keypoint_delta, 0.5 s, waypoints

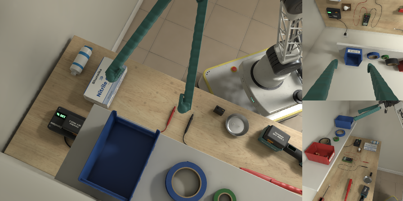R 38 764 278, -36 47 -81, 91 0 -40, 167. Camera 1457, 6 95 31, 100 -6 0

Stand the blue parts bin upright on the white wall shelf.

done
